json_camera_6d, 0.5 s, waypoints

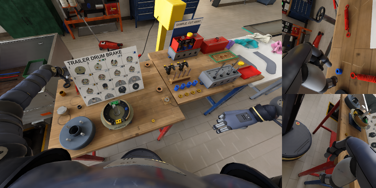R 395 171 506, 0 56 83, -99 9 -6, 36, tips 15 21 124, 24 72 126, 6 72 125, -10 40 66, -21 39 59. L -521 -122 809, -30 39 87, -45 74 -50, 13, tips 15 -27 124, 16 -66 125, 7 -43 74, -10 -40 66, -22 -39 59. Base. Head 4 56. Camera 1501, 0 -56 -83
{"right": {"position": [0.395, 0.171, 0.506], "rotation": [0.107, 0.827, -0.552, -0.994, 0.091, -0.057], "gripper": 0.036, "thumb": [0.015, 0.021, 0.124], "index": [0.024, 0.072, 0.126], "middle": [0.006, 0.072, 0.125], "ring": [-0.010, 0.040, 0.066], "little": [-0.021, 0.039, 0.059]}, "left": {"position": [-0.521, -0.122, 0.809], "rotation": [0.837, 0.544, 0.047, -0.454, 0.741, -0.496], "gripper": 0.013, "thumb": [0.015, -0.027, 0.124], "index": [0.016, -0.066, 0.125], "middle": [0.007, -0.043, 0.074], "ring": [-0.010, -0.040, 0.066], "little": [-0.022, -0.039, 0.059]}, "base": [0.000, 0.000, 0.000], "head": [0.072, 0.978]}

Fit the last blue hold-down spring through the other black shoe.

{"right": {"position": [0.395, 0.171, 0.506], "rotation": [0.108, 0.827, -0.552, -0.994, 0.091, -0.057], "gripper": 0.036, "thumb": [0.014, 0.021, 0.124], "index": [0.024, 0.072, 0.126], "middle": [0.006, 0.072, 0.125], "ring": [-0.010, 0.040, 0.066], "little": [-0.022, 0.039, 0.060]}, "left": {"position": [-0.521, -0.109, 0.828], "rotation": [0.837, 0.545, 0.047, -0.454, 0.741, -0.495], "gripper": 0.008, "thumb": [0.015, -0.031, 0.124], "index": [0.016, -0.063, 0.125], "middle": [0.007, -0.043, 0.073], "ring": [-0.010, -0.040, 0.065], "little": [-0.021, -0.039, 0.059]}, "base": [0.000, 0.000, 0.000], "head": [0.072, 0.978]}
